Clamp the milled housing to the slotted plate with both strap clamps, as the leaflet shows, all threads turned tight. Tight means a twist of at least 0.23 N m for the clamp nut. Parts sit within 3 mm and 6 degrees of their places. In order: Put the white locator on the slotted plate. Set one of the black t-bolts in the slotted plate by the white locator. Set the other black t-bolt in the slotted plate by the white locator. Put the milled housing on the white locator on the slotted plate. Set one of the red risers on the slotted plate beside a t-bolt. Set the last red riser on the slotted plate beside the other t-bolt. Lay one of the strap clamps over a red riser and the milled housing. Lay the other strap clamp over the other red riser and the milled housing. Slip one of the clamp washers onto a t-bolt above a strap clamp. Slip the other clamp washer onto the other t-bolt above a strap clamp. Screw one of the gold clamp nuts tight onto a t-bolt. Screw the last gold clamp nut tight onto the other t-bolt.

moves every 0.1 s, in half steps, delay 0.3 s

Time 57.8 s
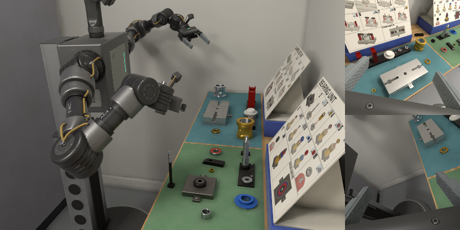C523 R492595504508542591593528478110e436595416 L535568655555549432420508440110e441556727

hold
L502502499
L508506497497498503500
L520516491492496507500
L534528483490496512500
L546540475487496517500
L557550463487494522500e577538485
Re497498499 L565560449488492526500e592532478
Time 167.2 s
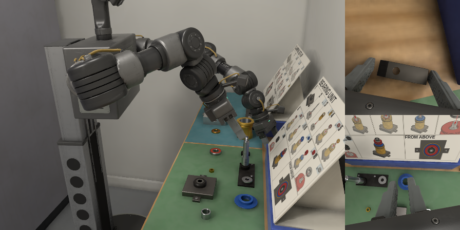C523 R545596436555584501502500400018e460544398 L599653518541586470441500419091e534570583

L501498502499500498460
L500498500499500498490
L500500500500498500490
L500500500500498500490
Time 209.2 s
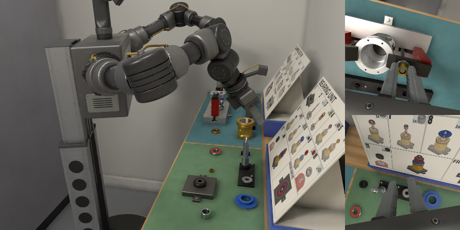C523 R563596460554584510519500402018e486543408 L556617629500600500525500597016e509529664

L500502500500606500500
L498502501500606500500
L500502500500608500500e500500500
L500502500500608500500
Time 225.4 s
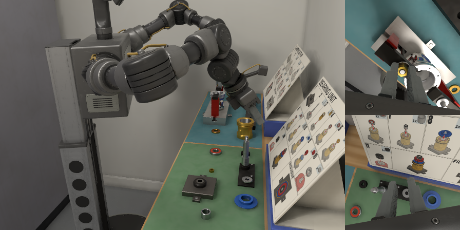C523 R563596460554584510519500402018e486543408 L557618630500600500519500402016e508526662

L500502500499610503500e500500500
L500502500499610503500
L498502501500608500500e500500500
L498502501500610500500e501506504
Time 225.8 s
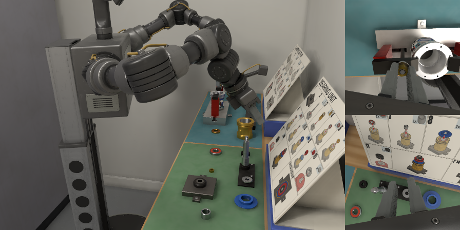C523 R563596460554584510519500402018e486543408 L556618630500600500442500419016e508526663

L498502501498610501500
L498502501499610503500e503506501
L498502501501610502500
L500502500501604502500
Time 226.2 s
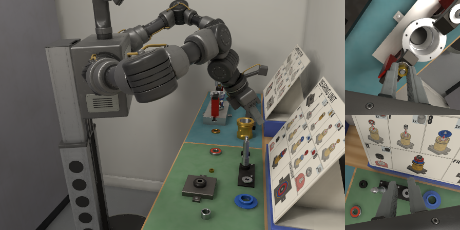C523 R563596460554584510519500402018e486543408 L556618630501600500401501485016e508526663

L498502501501566502500
hold
L499502503500504500500
hold
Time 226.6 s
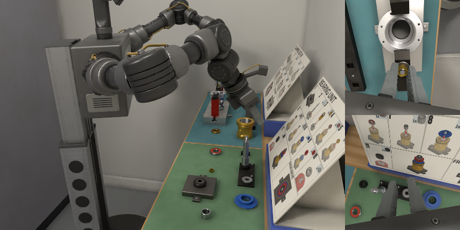C523 R563596460554584510519500402018e486543408 L556618630500600500417500556016e508526662

hold
L500500500500500500500
hold
hold
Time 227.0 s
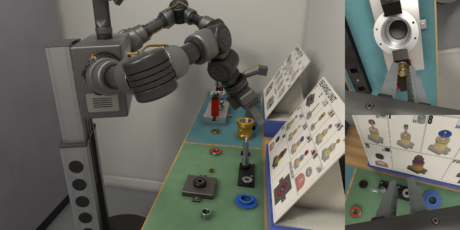C523 R563596460554584510519500402018e486543408 L556618630501600500421501561016e508525662

hold
L500500500500498500511
hold
L500500500500500500500
hold
L500500500501484502500
L498500501501442502500
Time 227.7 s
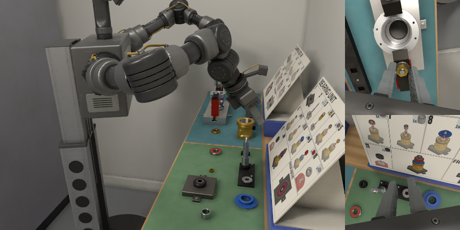C523 R563596460554584510519500402018e486543408 L556618630501600500420501560027e508525662

L500500500500406500500
L501500502500390500500
L501500502500388500500
L498502501500390500500
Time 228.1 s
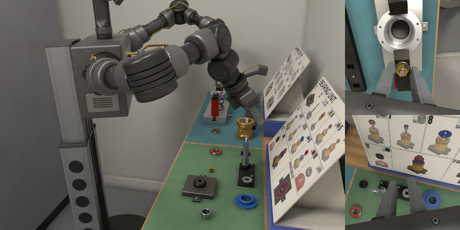C523 R563596460554584510519500402018e486543408 L556618629500600500411500545027e508526662

L500500500500390500500
L500500500500390500500e500500500
L500500500500390500500
L500498500500392500500e500500500
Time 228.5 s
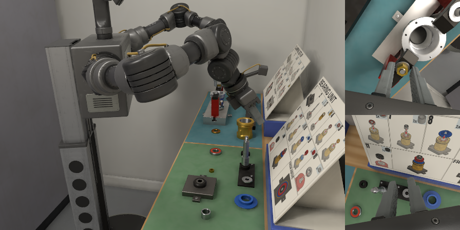C523 R563596460554584510519500402018e486543408 L556618630500600500406500467027e509531665

L500500500500390500500e499494498
L500500500500390500500
L500500500500390500500e500502500
L498500501501390502500e499494496
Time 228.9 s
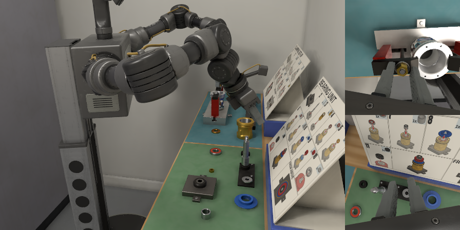C523 R563596460554584510519500402018e486543408 L556618630500600500458500409027e509532665

L498498501501392502500
L500498500500392500500e500500500
L500502500500390500500e501498497
L500500500500390500500
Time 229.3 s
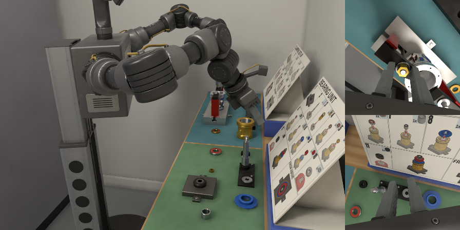C523 R563596460553584510519500402018e486543408 L556618630500600500537500407027e509531665

L500500500500390500500e501498497
L500500500501390502500
L500498500501390502500e502502499
L498500501500390500500e499496498
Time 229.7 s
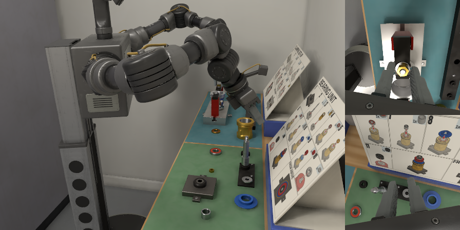C523 R563596460554584510519500402018e486543408 L556618630500600500592500461027e509531665

L498500501502390499500
L500500500500390500500e500500500
L500500500500388500500e499496498
L500500500500390500500
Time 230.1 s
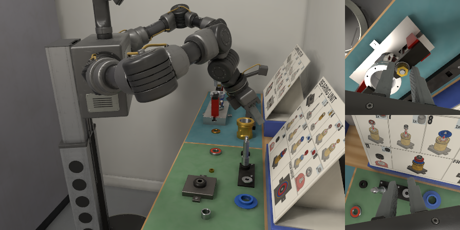C523 R563596460553584510519500402018e486543408 L556618630500600500592500540027e509531665

L500500500500408500500e501504502
L500500500500448500500
L498500501500484500500
L498500501
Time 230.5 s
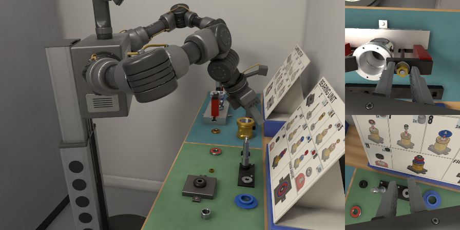C523 R563596460554584510519500402018e486543408 L556618630500600500535500594027e509531665

L500498500500500500473
hold
L500500500
hold
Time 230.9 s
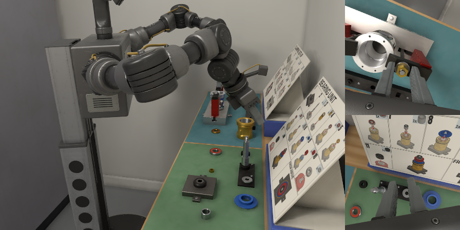C523 R563596460554584510519500402018e486543408 L556618630500600500512500599027e509531665

hold
hold
L500500500500546500500
L500500500500590500500e497482492
L500500500500608500500
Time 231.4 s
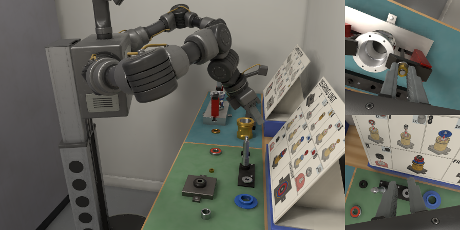C523 R563596460554584510519500402018e486543408 L556618630500600500512500599016e509531665

L500500500500610500500
L500500500500612500500e497482491
L500500500498610501500e499494496
L498500501500610500500
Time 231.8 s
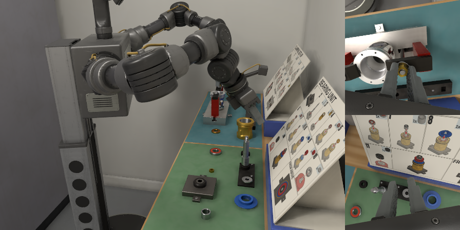C523 R563596460554584510519500402018e486543408 L556618630500600500567500574016e509529664

L498500501500610500500
L498500501500610500500e500500500
L499500498500610500500
L500500500501610502500e503506501
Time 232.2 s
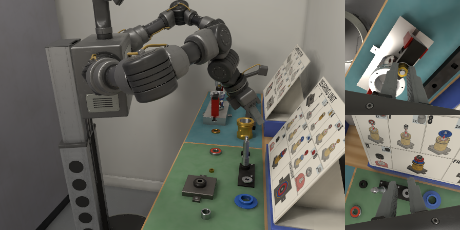C523 R563596460553584510519500402018e486543408 L556618630500600500600500503016e508527663

L498500501501610502500
L498500501498610501500e501502502
L498500501500610500500e500502500
L498498501500610500500
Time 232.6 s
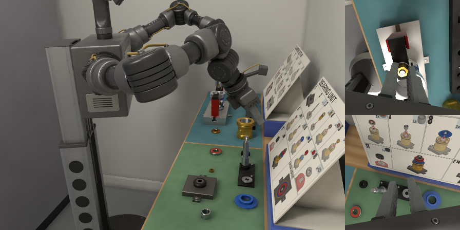C523 R563596460554584510519500402018e486543408 L557618630500600500571500430016e508527662

L498498501501612502500e501500497
L498498501501612502500
L498500501500612500500e502502499
L498500501500610500500
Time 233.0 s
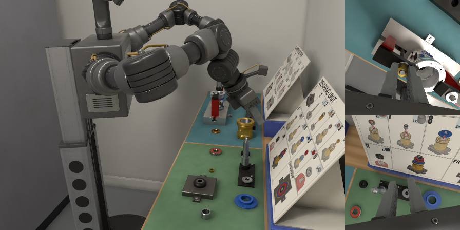C523 R563596460554584510519500402018e486543408 L557618630500600500499500400016e508527663

L498500501500610500500e501500497
L498498501500610500500e503506501
L500498500501610502500
L500498500501612502500e501498497
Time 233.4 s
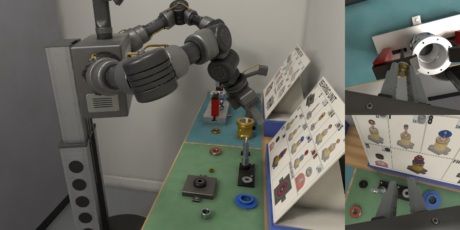C523 R563596460554584510519500402018e486543408 L556618630500600500427500432016e508526663

L498498501500610500500
L498498501500610500500
L498498501500602500500
L500498500500566500500
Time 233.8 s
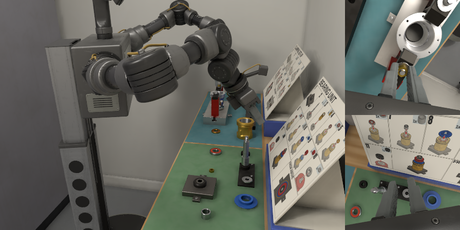C523 R563596460553584510519500402018e486543408 L557618630500600500400500506016e508527662

L500498500500526500500
hold
hold
hold
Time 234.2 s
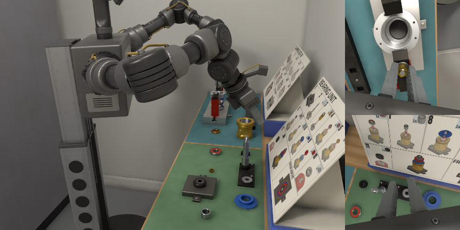C523 R563596460553584510519500402018e486543408 L556618630500600500421500561016e508524661

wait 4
L500496500500500500511
hold
hold
hold
L498500501500476500500
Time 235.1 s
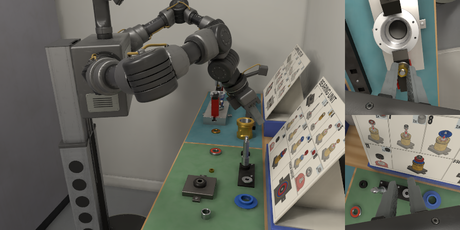C523 R563596460553584510519500402018e486543408 L557618630500600500421500561018e508524661

L498502501500432500500
L500502500500402500500
L500500500500392500500
L498500501501390502500
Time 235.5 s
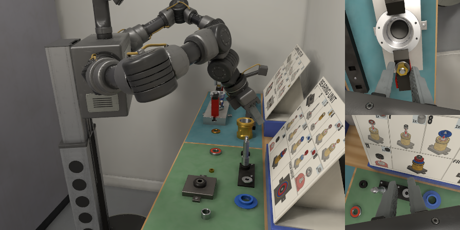C523 R563596460554584510519500402018e486543408 L556618630500600500414500550027e508524661

L498500501501390502500
L500500500500388500500
L500500500500390500500e501508504
L500502500500390500500e499498498
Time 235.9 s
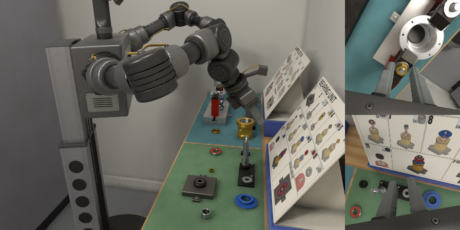C523 R563596460554584510519500402018e486543408 L556618630499600500403499474027e509529664

L500500500502390499500
L500498500500390500500e499496498
L500498500500390500500
L500500500500390500500e502502499
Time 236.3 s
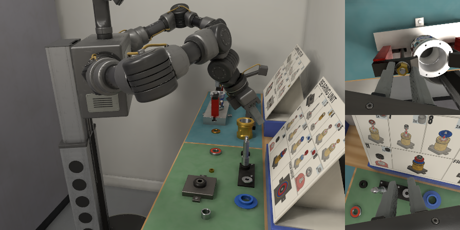C523 R563596460554584510519500402018e486543408 L556618630500600500452500412027e509531665

L498502501501392502500e501498497
L500500500500390500500
L500498500500388500500e500500500
L498500501500388500500e499494496
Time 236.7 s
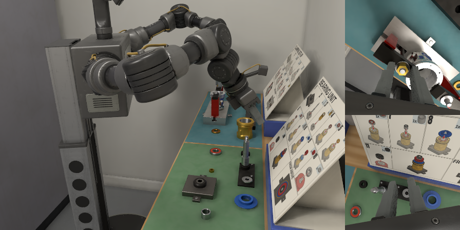C523 R563596460554584510519500402018e486543408 L556618630500600500529500404027e509531665

L500498500500392500500
L500500500500390500500e501500497
L501500502501390502500e501498497
L500500500501388502500
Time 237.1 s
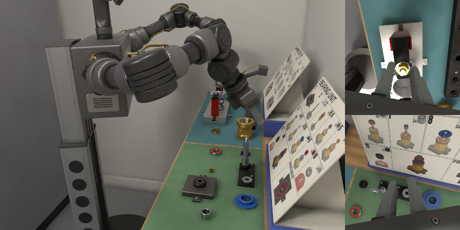C523 R563596460554584510519500402018e486543408 L556618630500600500589500455027e509530665

L499500498500390500500e500498500
L498500501500390500500
L498498501500392500500e500500500
L500500500500392500500e501496496
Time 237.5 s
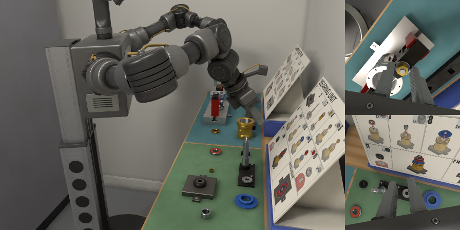C523 R563596460554584510519500402018e486543408 L556618630499600500594501534027e509531665

L500500500500390500500
L500500500500414500500
L501500502500456500500
L500500500
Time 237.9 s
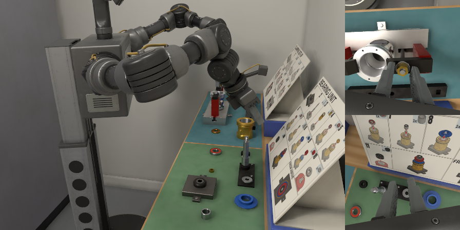C523 R563596460554584510519500402018e486543408 L556618630500600500541500591027e509531665

hold
L498500501500500500473
hold
hold
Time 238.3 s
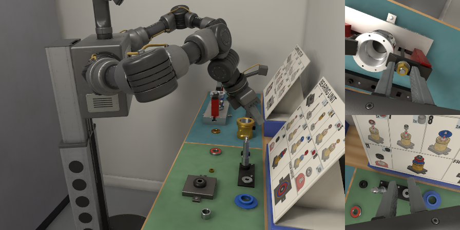C523 R563596460554584510519500402018e486543408 L557618630500600500513500599027e509532665

L500500500
hold
hold
hold
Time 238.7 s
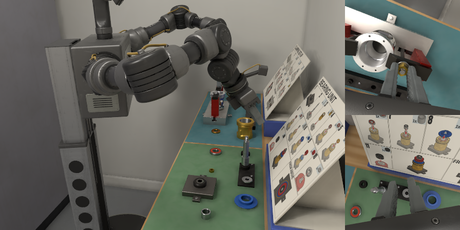C523 R563596460554584510519500402018e486543408 L556618630500600500513500599016e509532665

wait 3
L500502500
hold
hold
L500502500500546500500e498488494
L500502500500590500500
L500502500500608500500
L500502500500610500500e499482490
L500502500500610500500
L500502500498610501500
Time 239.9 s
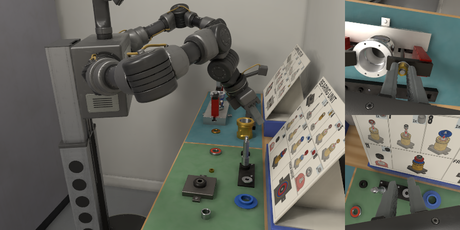C523 R563596460554584510519500402018e486543408 L556618630500600500543500590016e509531665

L500502500498610501500
L500502500500610500500e499496498
L500502500500610500500e501504502
L500502500500610500500
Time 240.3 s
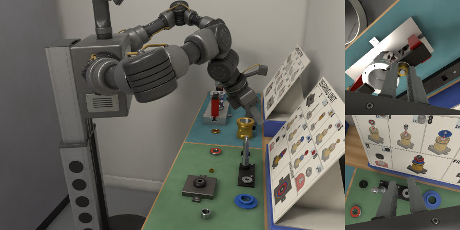C523 R563596460554584510519500402018e486543408 L556618630500600500595500532016e508527663

L500502500500610500500
L500502500500610500500e501504502
L500502500500608500500
L498502501500610500500e501506504
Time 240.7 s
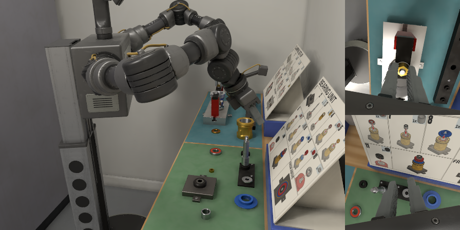C523 R563596460554584510519500402018e486543408 L557618630500600500589500454016e508526663

L498502501500612500500
L499502503498610501500e500500500
L501502502501610502500e503508501
L501502502500610500500
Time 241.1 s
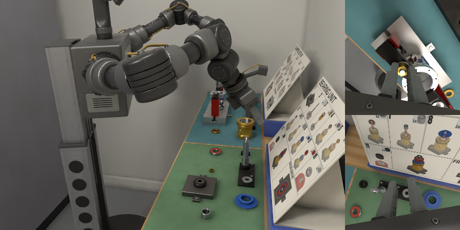C523 R563596460554584510519500402018e486543408 L557618630500600500528500404016e508526662

L501502502500610500500e500500500
L499502503500610500500
L501502502500610500500e500500500
L501502502498610501500e501506504
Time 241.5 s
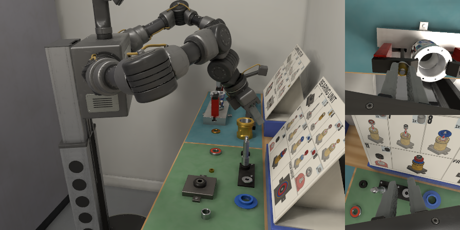C523 R563596460554584510519500402018e486543408 L557618630500600500450500413016e508527663

L501502502498610501500
L501502502500606500500e501506502
L501502502500582500500
L501502504500556500500
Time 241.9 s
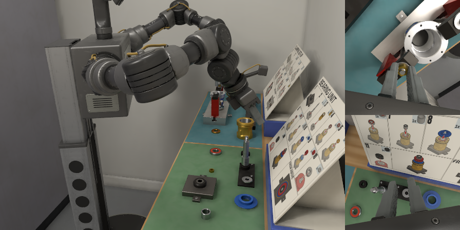C523 R563596460554584510519500402018e486543408 L556618629500600500403500475016e508527662

L501502504500542500500
L501502504500538500500
L501502504500538500500
L501502502500494500500
